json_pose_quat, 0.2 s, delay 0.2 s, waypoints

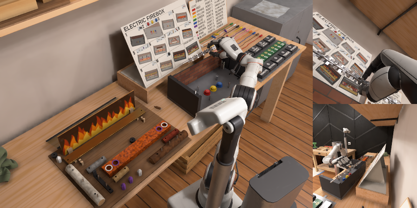R 709 -488 214, 83 12 -55, 55 6 84, 7, tips 20 48 177, 22 88 178, 9 64 89, -14 61 79, -32 60 72. Base. Camera -401 616 1199, 61 -40 -68, -54 -84 0
{"arm": {"position": [0.709, -0.488, 0.214], "rotation": [0.309, 0.581, 0.661, 0.360], "gripper": 0.007, "thumb": [0.020, 0.048, 0.177], "index": [0.022, 0.088, 0.178], "middle": [0.009, 0.064, 0.089], "ring": [-0.014, 0.061, 0.079], "little": [-0.032, 0.060, 0.072]}, "base": [0.000, 0.000, 0.000]}

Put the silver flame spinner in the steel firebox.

{"arm": {"position": [0.699, -0.463, 0.229], "rotation": [0.310, 0.582, 0.661, 0.358], "gripper": 0.000, "thumb": [0.022, 0.061, 0.173], "index": [0.023, 0.076, 0.175], "little": [-0.031, 0.060, 0.072]}}
